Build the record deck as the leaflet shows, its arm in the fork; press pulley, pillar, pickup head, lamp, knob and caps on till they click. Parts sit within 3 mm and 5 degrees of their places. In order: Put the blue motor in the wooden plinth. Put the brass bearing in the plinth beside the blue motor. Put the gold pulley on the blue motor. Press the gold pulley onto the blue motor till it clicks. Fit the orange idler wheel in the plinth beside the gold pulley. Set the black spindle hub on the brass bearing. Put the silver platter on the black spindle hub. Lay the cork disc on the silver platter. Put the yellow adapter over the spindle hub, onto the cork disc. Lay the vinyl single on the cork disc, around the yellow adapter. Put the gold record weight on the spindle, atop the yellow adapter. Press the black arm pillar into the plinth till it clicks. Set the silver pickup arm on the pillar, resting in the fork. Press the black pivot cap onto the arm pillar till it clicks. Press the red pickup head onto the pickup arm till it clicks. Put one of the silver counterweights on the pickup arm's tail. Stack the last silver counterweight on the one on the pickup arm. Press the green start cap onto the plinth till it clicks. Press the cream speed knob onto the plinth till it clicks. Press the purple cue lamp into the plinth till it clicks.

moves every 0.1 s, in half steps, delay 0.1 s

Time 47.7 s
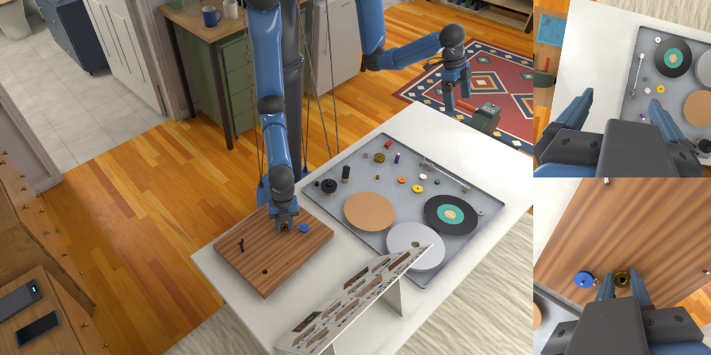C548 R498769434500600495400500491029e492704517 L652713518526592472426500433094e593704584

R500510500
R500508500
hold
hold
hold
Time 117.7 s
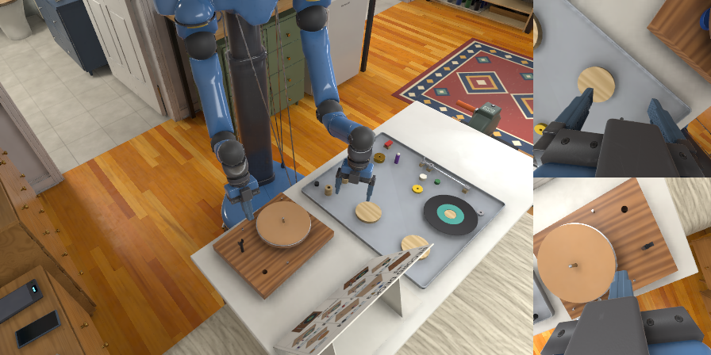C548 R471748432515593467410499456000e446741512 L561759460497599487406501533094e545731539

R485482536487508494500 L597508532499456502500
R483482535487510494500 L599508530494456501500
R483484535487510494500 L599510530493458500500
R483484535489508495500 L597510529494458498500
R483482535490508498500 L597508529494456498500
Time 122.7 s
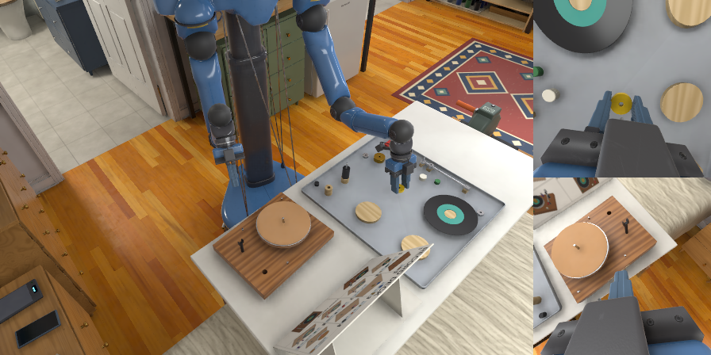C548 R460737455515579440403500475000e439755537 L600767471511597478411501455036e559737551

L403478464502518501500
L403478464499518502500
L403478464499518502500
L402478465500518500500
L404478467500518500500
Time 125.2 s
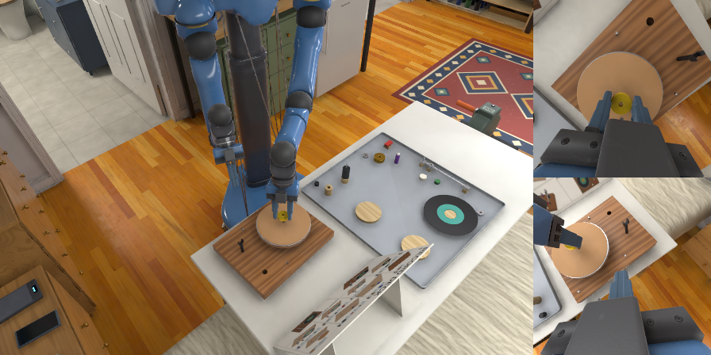C548 R460737455515579440403500475000e439755537 L498751433496597477402500517036e516710524

L502502504
L503506502
L502508501
L500508500
L500510500
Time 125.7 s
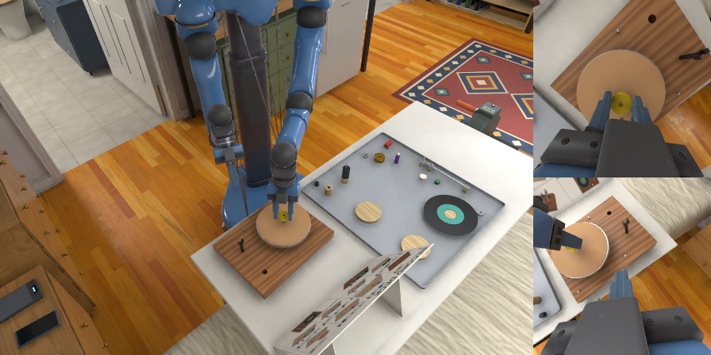C548 R460737455515579440403500475000e439755537 L498753434496597477402500517036e516711525

L500510500
L499510502
L499510502
L502510501
L502508501
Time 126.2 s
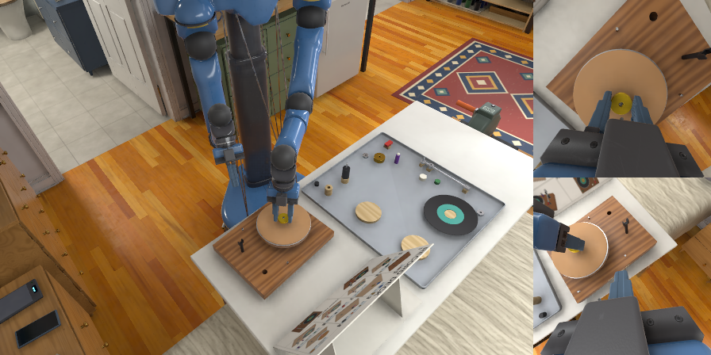C548 R460737455515579440403500475000e439755537 L498756434496597476402500517036e516712525

L500508500
L499510502
L499508502
L502508501
L502508501
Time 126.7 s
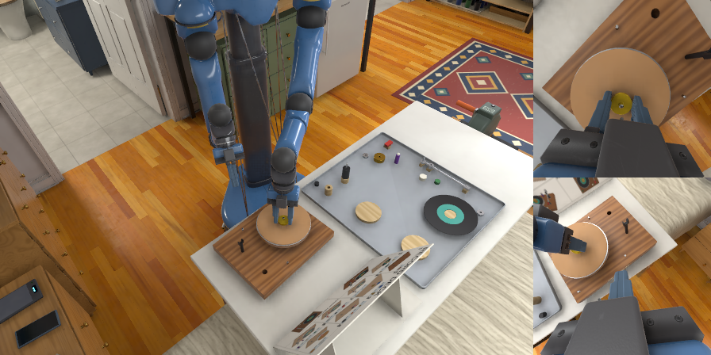C548 R460737455515579440403500475000e439755537 L498758434496597476402500517036e516712525

L502506501
hold
hold
L500502500501500498510
hold
hold
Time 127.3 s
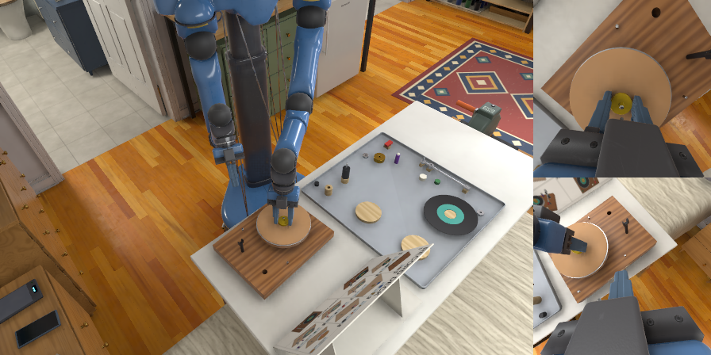C548 R460737456515579440403500475000e439755537 L498759434496597476402500517036e516712525

L502502501500500500500
hold
hold
R506502499 L499490502
R518506495504500501500 L499472502
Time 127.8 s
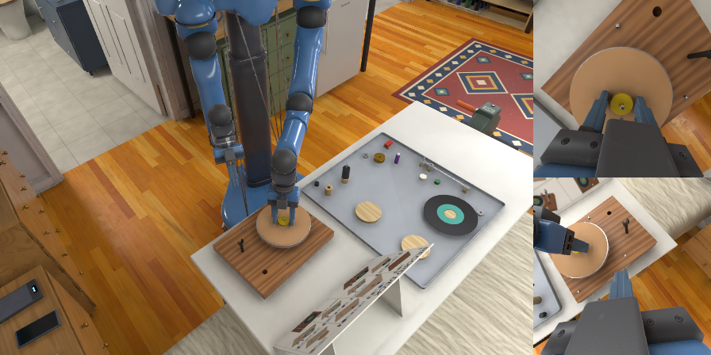C548 R461737455515579440403500475000e439755537 L498759434496597477402500517046e516712526

R530510492506498502500 L510456502500504500500
R541514487509498501500 L530448506503512500500
R549518486510498502500 L552462512506522499500
R552518485510498502500 L573486517507530497500
R551518487510500502500 L584506520510536497500
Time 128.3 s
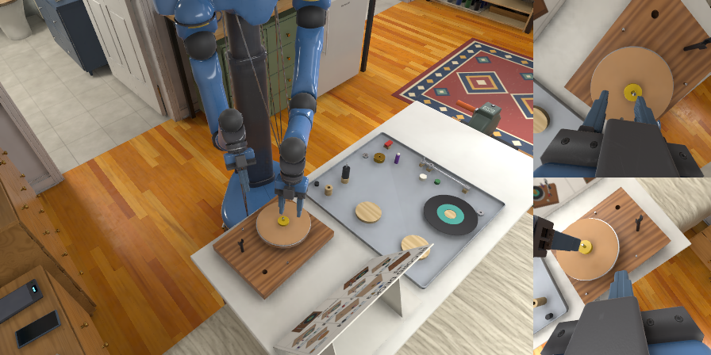C548 R471741452515583447404500473000e443753533 L506749436494598479404501529046e520712525

R549516486510500502500 L585510521510536497500
R549516486510498502500 L585508521507536497500
R549518486510498502500 L585510521507536497500
R549518486510498502500 L572524519506530495500
R549516486509498501500 L550550513503520495500
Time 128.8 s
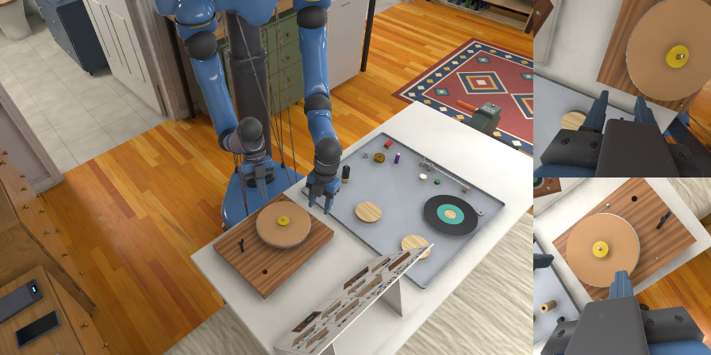C548 R484746448513589456404500473000e450749527 L530752441492599489420500559046e532715525

R542514488509498501500 L527562507502512497500
R533510491507498500500 L510554502
R519506494504500501500 L502534501
R507502497 L500512500500500500500
L500500500
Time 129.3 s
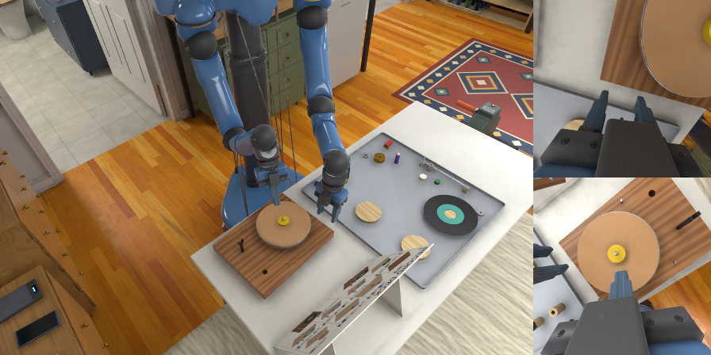C548 R493749445512592462404501472000e456745523 L535765443493599491424500566046e536718527

hold
hold
B501500501
B504502504
B508504509
B513506513
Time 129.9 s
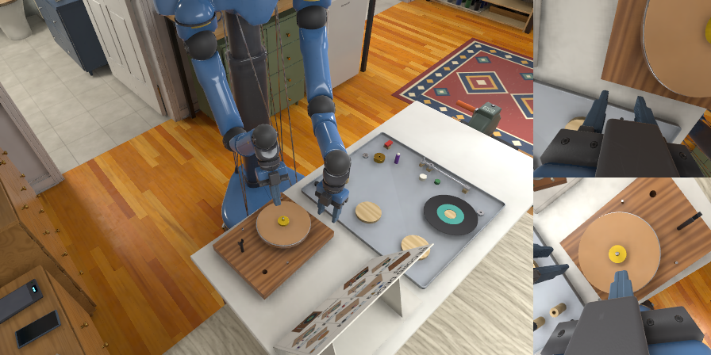C548 R494749445512592462404501471000e456745522 L536765443493599491424500565046e537717527

B517507517
R504502498 B521509520
B524511524
B527513527
B529513529
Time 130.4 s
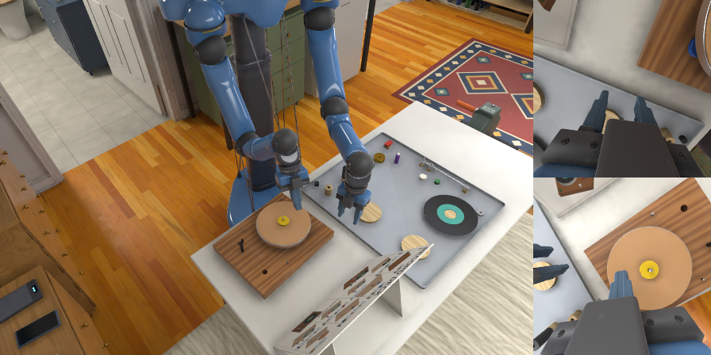C548 R513749439515592463406501465000e470745513 L555765439493599490420500560046e549717524

B530514530
B531515531
B531515531
B531514532
B531514531
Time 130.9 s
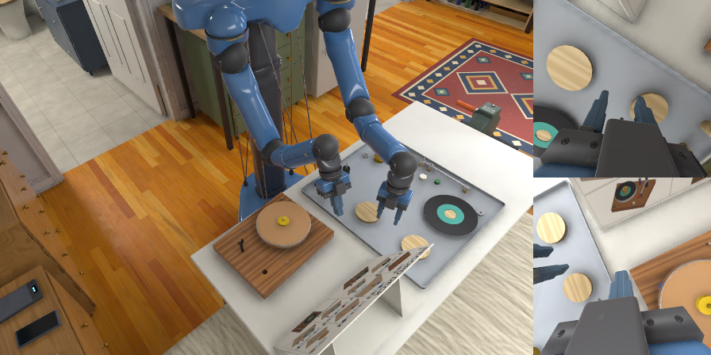C548 R546749432519592465411501454000e494745501 L587765437494599490413500550046e572717521

B529513529
B527512527
B524511525
B521510521
B517508517
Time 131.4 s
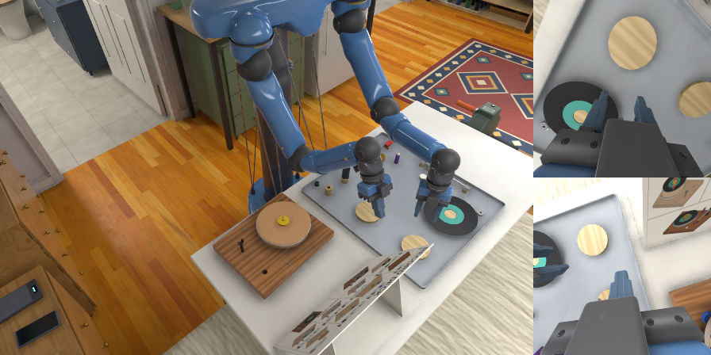C548 R576749429523592467417501445000e517745492 L617765439495599489409500540046e593717520

B513506513
B509504509
B505502505
hold
hold
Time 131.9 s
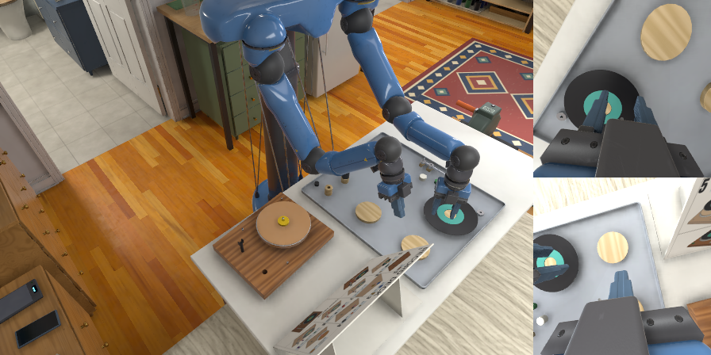C548 R589749429524592468419501441000e527745489 L629765441496599489407500536046e601717520

hold
hold
hold
R513508502503500502500 L511502508500506500540
R528518505508500506500 L523504516503512500540
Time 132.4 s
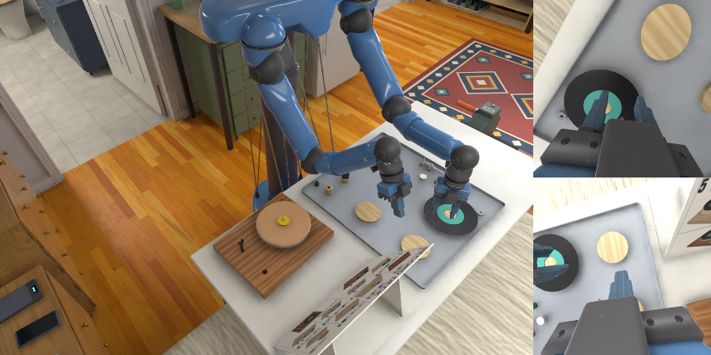C548 R589749429524592468419501441000e527745489 L629765441496599489407500536046e601717520

R541526507511500508500 L538506526504520498540
R550534508512502511500 L551506536505528496540
R556536510514502512500 L559508541507532497537
R556536510515500510500 L562508544507534497500
R555534509515500510500 L564510545505534496500
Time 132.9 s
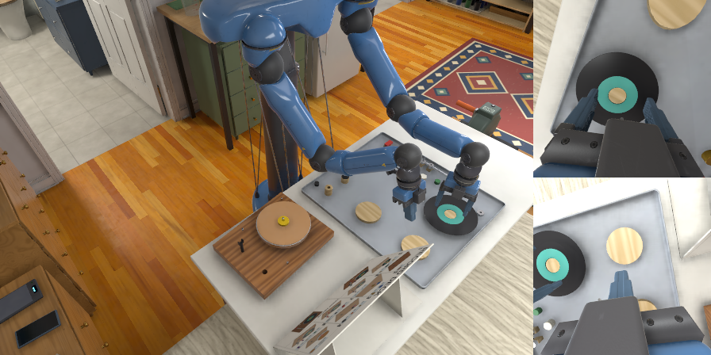C548 R600757431516596478418500442000e535739487 L640767448496600494417500555086e607717523

R555534509515502510500 L562510544505534496500
R555534509515502510500 L559508541505532493500
R552534510515500510500 L551506536503528495500
R543526508511500508500 L539506528502522497500
R530518506508500503500 L528502520502514497500
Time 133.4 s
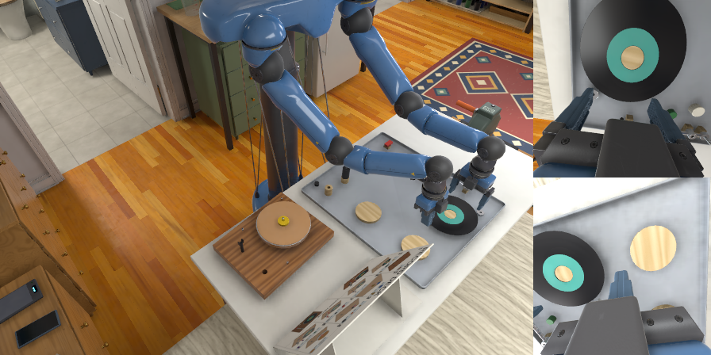C548 R616767433505600492418499443000e548726482 L656769460499600499437500578094e614718527

R515508503504500501500 L512502511
L502500504501502498500
R500498500 L500498500
hold
R500500500 L500500500
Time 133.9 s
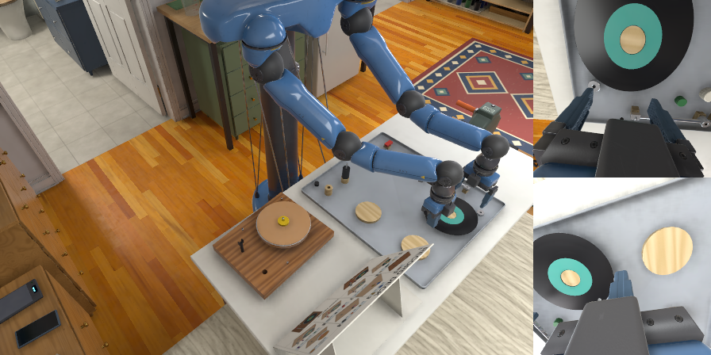C548 R620770434503600496418500443000e552721481 L660770462500600500443500582094e615718528

R503508500 L502508501
R506518499 L504518501
R504526501 L504526501
R502530501 L502528501
R500526500 L500524500
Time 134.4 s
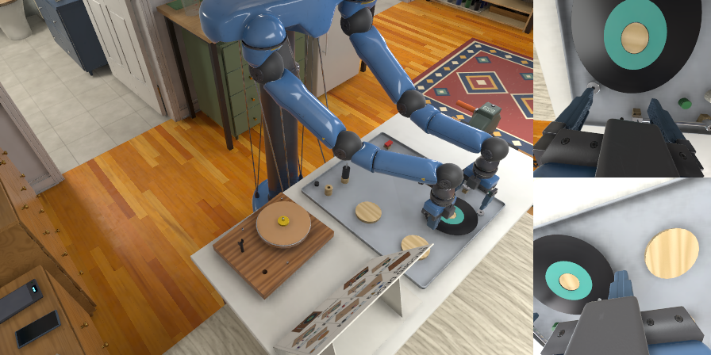C548 R621773434503600496418500443000e552720481 L661773462500600500443500582094e615717528

R502518501 L500518500
R503508502 L497508498
R505500506 L492502497
R505498506 L492500494
R507500505 L492500494
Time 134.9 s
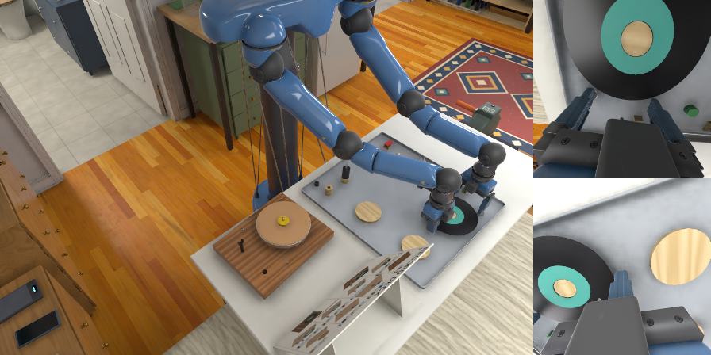C548 R621778435503600496418500443000e553720481 L660778462500600500443500582094e615717528

R507500505 L493498495
R508498506 L492498494
R509498509 L490498493
hold
L490498493
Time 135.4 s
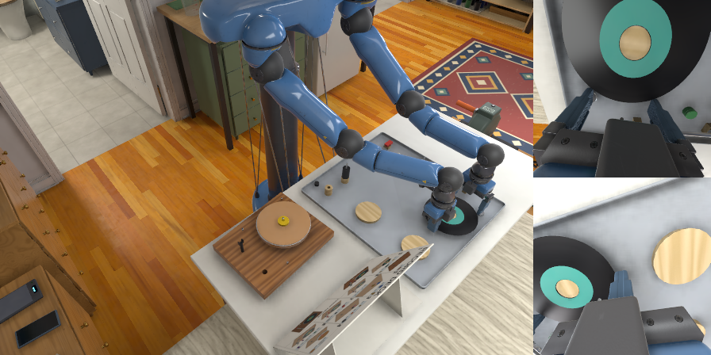C548 R622778435502600495418499443000e554719481 L660778461501600501443500582094e615717527

R509496509 L489496492
R505482506 L485482490498498503500
R500464500502496497500 L480464486
R491450489502492497500 L467448477498494503500
R482440477502490497500 L456440469498492503500
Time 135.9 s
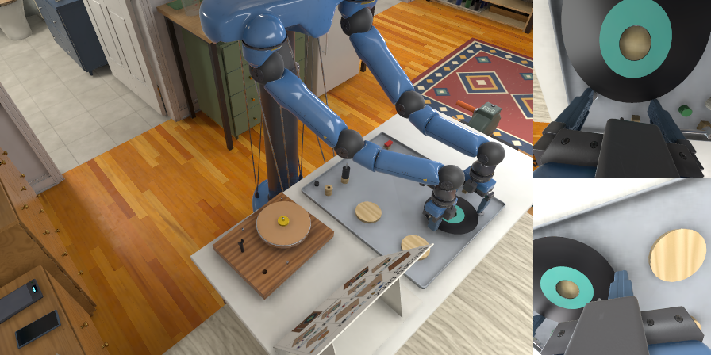C548 R622774434502600495418498443000e553719481 L659774461501600501442500582094e614717527

R476438471502488497500 L451436465496490502500
R477438469502488497500 L449436464496490502500
R477438469504488498500 L450438463498490503500
R478438472504488498500 L452440464498490503500
R484450481502490497500 L459450471498492503500
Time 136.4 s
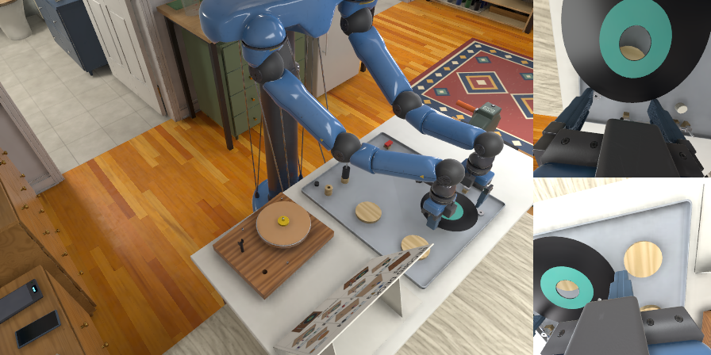C548 R614758424503600495423499436000e551717475 L648758454501600501436500577094e610714522

R490466490501492498500 L467462477496494502500
R498480499503494500500 L480478483
L488490489
hold
hold
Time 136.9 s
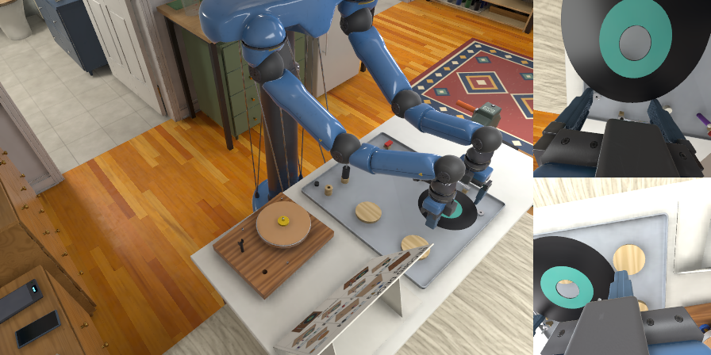C548 R610750419503600494426498433000e550715472 L643750450501600501432500574094e608711519

hold
B499500499
B494497493
B485493480
B475489465
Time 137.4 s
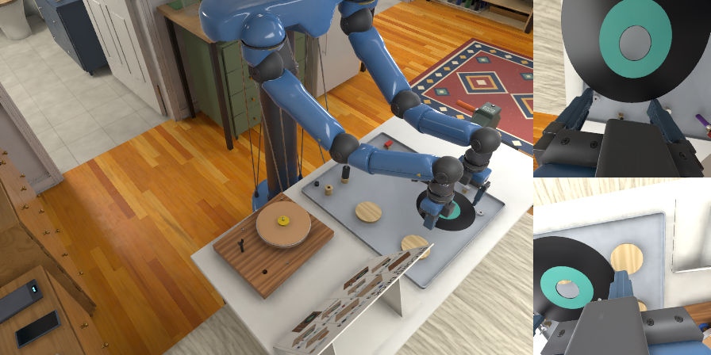C548 R607751418502600494425498434000e548715472 L640751449500600501434500575094e607711519

B465485453
B457481443
B451479434
B447479429
B446479428
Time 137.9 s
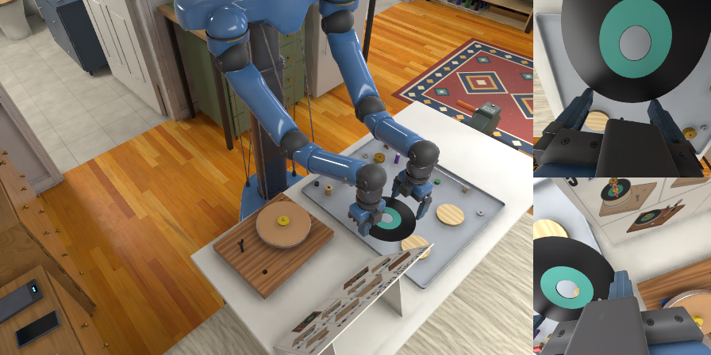C548 R551750415501600494413498452000e510715478 L590750438501600501451500587094e576711514

B447479430
B451480433
B456482441
B464485451
B473489463
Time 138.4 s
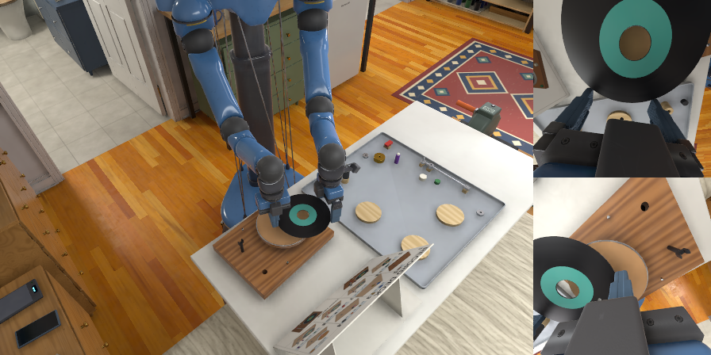C548 R486750427500600494403499474000e461715499 L530750440502600500473500596094e534711516

B484493477
hold
hold
hold
hold
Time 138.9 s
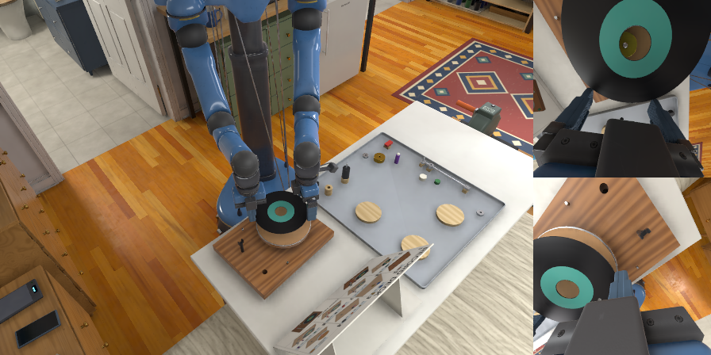C548 R474750432499600494402498480000e448715507 L518750442501600500479500598094e522711519

hold
hold
hold
hold
hold
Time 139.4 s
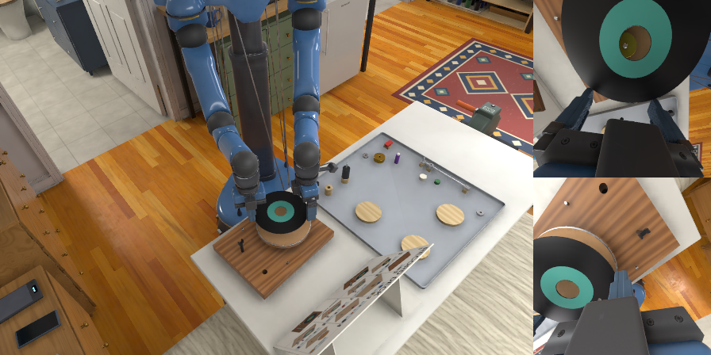C548 R473750432499600494402498480000e448715507 L518750442501600500479500598094e522711519

hold
hold
hold
hold
hold
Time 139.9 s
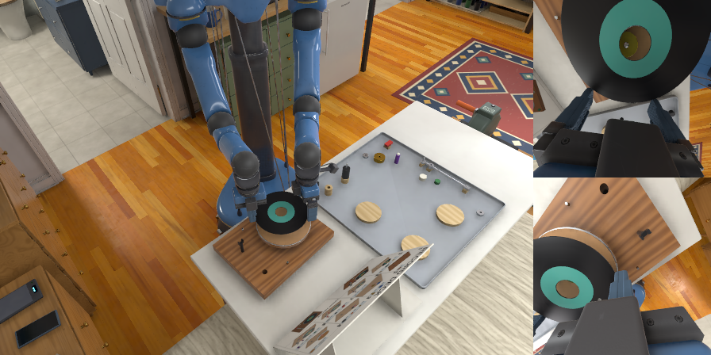C548 R473750432499600494402498480000e448715507 L518750442501600500479500598094e522711519

R517506504501500496500 L493504493
R520512502501502496500 L498510489499504502500
R522514503502502497500 L500510486499506502500
R522510503502502497500 L499508487499504504500
R519506504 L496506492
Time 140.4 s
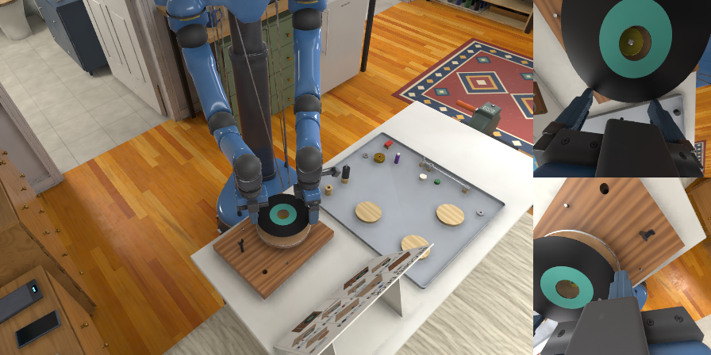C548 R475753431499600494402498483000e449714507 L520753440502600501482499598094e523709518

hold
hold
hold
R509502504 L486498495
R506506502 L483500493
R506508502 L485504494
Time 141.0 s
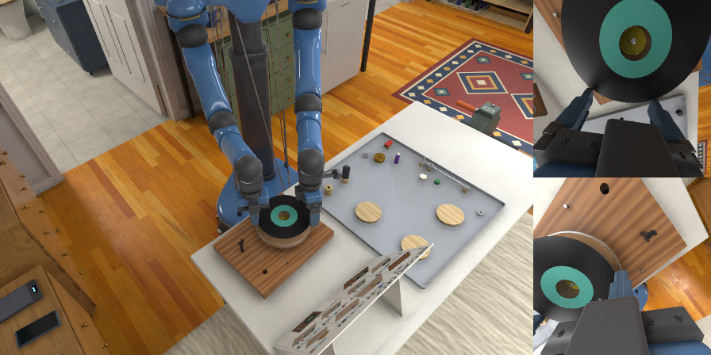C548 R475753431499600494401498483000e449714507 L520754439501600501483499598094e523708517

R509510504 L486506495
R511512505 L488510499
R513512506 L488510499
R514510505 L490508498
R514506505 L490504498498500503500
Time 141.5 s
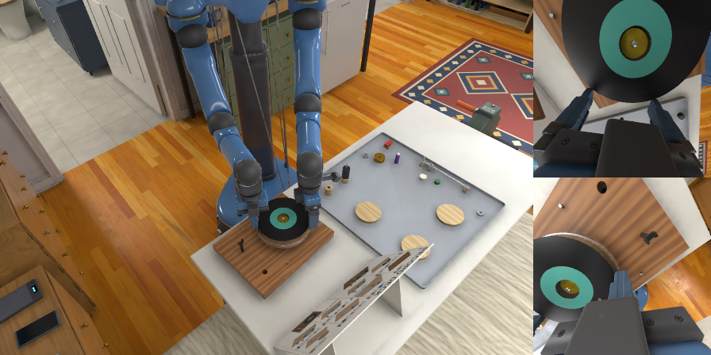C548 R475756430499600494401498483000e448715507 L519756439501600501483499598094e523708518

hold
R511500505
R511500505 L488498496
hold
hold
R510502507 L486500500
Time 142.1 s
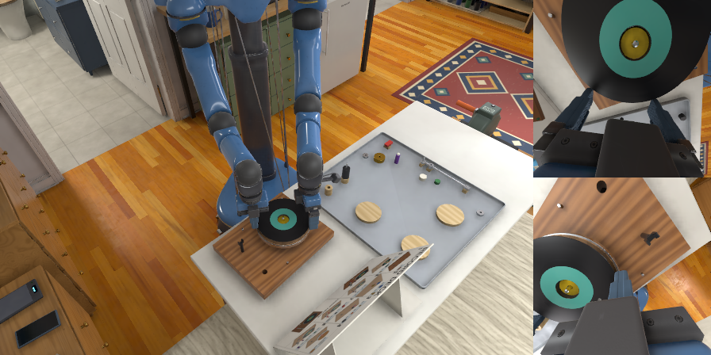C548 R475757430499600494401498483000e448715507 L520757439501600501483499599094e523708518

R509504509 L484502501
R510504507
L490500498
R514502505
R514502505 L491500496
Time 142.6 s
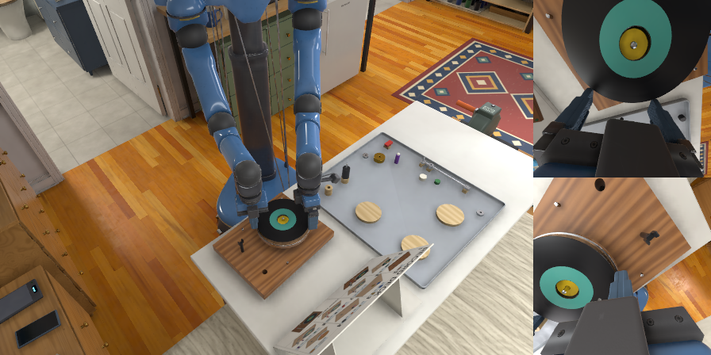C548 R474758431499600494401498483000e448716508 L519758439501600501483499599094e523709518

R515502503 L491502496
R515502503
R514504505 L490502498
R514506505 L490504498
R514506505 L490504498
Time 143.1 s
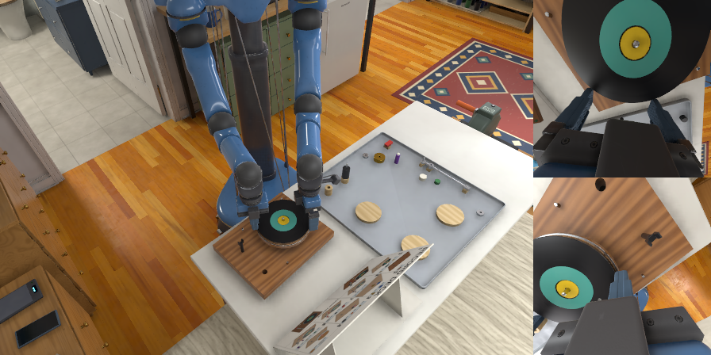C548 R475759430499600494401498483000e448715508 L519759439501600501483499599094e523708518

R514504505 L490502498
L490502498
hold
hold
R509500504 L493498500
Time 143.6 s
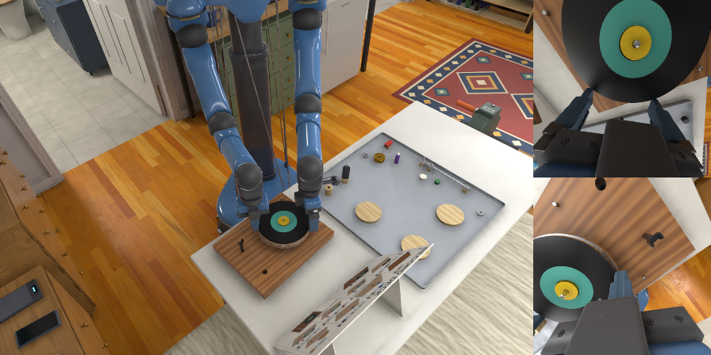C548 R475760430499600494401498483000e448715508 L520760439501600501483500599094e523708518

R506500502 L497498498
R504500501 L500498497
R501500498 L503498500
R494500498 L509498501
R488498499 L513496502
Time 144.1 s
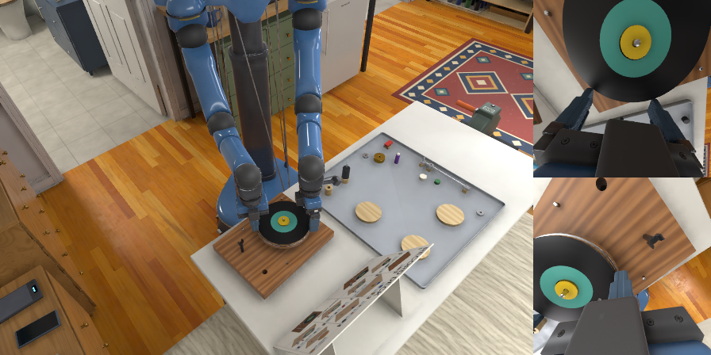C548 R475760430500600495402500483000e448715507 L520760438500600500483500599094e524709518

R490484500 L510484502
R492472504498500499500 L508470506499496502500
R476474520494502498500 L524472524497482505500
R457490541490504498500 L542486544493466507500
R444504551487504498500 L554498555486458510500
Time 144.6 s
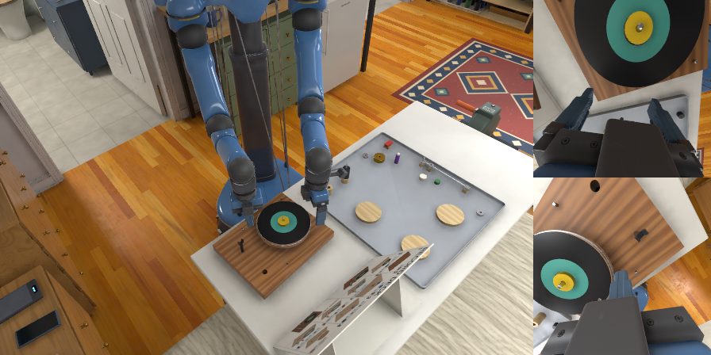C548 R470756433502600492401500483000e446719509 L526755442498600498473501596094e526713520

R439512555484504498500 L557504557479456509500
R436516556482504497500 L558508560479456509500
R435518557482504497500 L558508563480454511500
R434518559486504500500 L560508567483452510500
R433518560488506499500 L559510569486452510500
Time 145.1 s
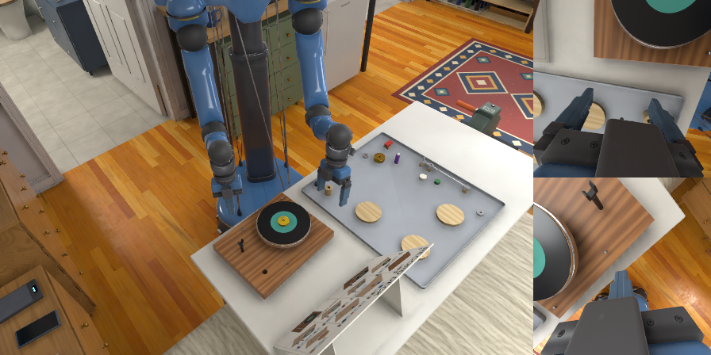C548 R453759448504597476401500487000e435741527 L541756458494597477436514575094e535736539

R433520560488506499500 L558510567487452508500
R434520559490504500500 L556510566491452506500
R438516554490504500500 L550514565497456505500
R444514549490504500500 L541522556501462506500
R455512539493504500500 L526532536505476503500
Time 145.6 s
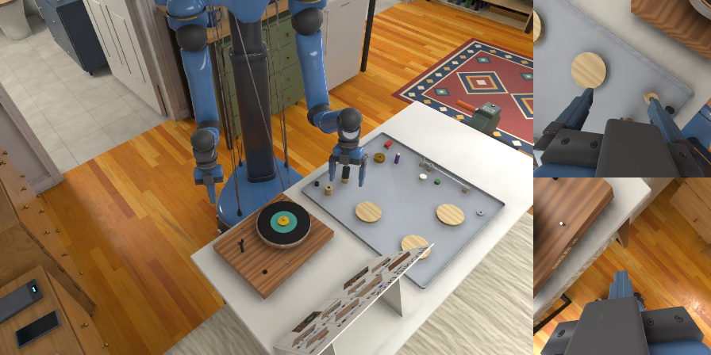C548 R436764463503594465400500491000e426753547 L556759476500594467409514539094e539749558

R469508527494502498500 L511536515506490502500
R484506513 L502524504504498501500
R494502505499500502500 L500510500
hold
hold
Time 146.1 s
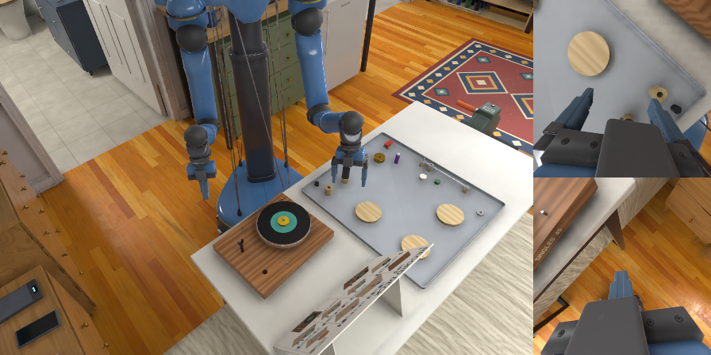C548 R430765468503592461400500492000e423756557 L558765479501595470406511533094e538751563

R500500500
hold
hold
L498498499
hold
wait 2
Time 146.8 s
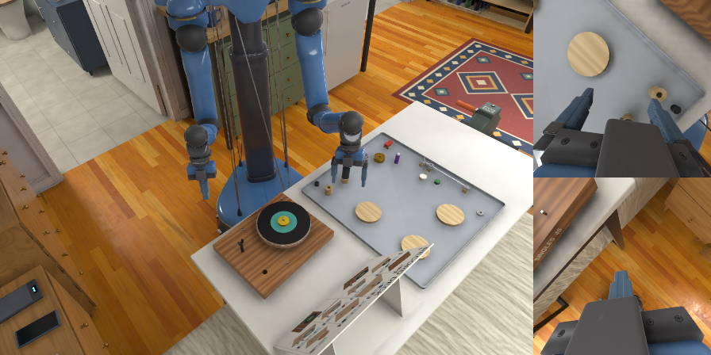C548 R430766468503592461400500492000e423756557 L558765479501595470406511533094e538751562

R500494500 L500494500
R500482500e500482500 L500480500e501480498
R500466500e499464502 L500466500e500464500
R500454500e500456500 L500454500e501456498
R500448503e500456493 L499448502e502456494
R502450501e501458496 L500450500e501458496
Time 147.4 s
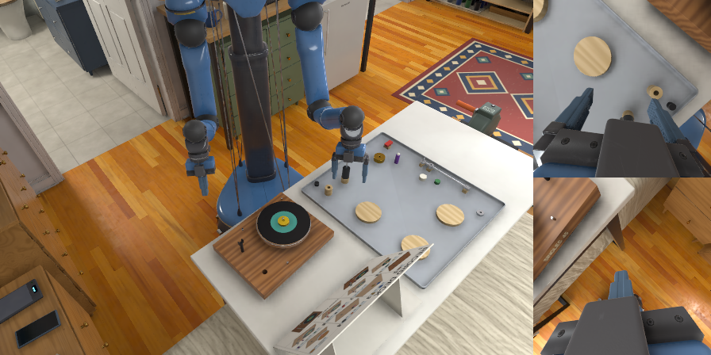C548 R430759468503592461400500492000e423750557 L558758479501595470406511533094e539745562

R500458500e500460500 L500460500e501458498
R500462500e500460500 L500462500e500460500
R500462500e500460500 L499462502e500460500
R500460500e500460500 L499460502e500460500
R499460502e500460500 L502460501e500460500
